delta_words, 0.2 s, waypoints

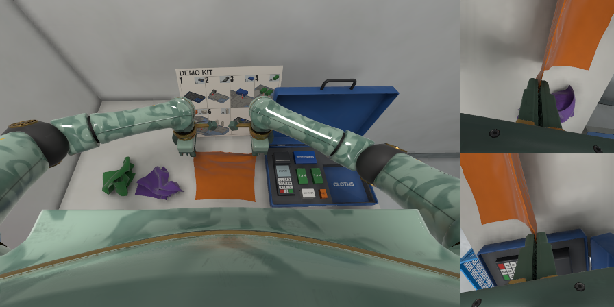R 93 594 308, 1 100 -7, -2 7 100, 2. L -138 594 305, 0 100 -7, 2 -7 -100, 2. Base. Head 0 63. Camera 740, 0 89 45, 100 0 0

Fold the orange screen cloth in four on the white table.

R down 16 near 3 tipaway 3 close 2 L left 1 down 16 near 4 tipaway 3 close 2 B500500500
